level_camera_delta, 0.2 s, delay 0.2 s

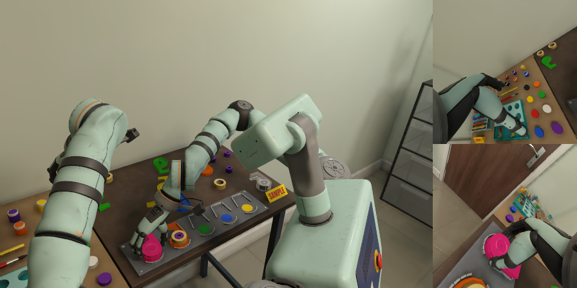R -124 657 621, 0 100 0, -80 0 -60, 47, tips 13 9 105, 18 69 105, 3 68 106. L -256 435 560, 0 100 0, 88 0 -47, 81, tips 13 10 103, 18 -89 104, 3 -90 105. Base. Camera 689, 3 49 87, 100 -6 0

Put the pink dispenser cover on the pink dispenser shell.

R500502500500500500511t500494500i500505500m500506500 L500500500500500500500 B500500500
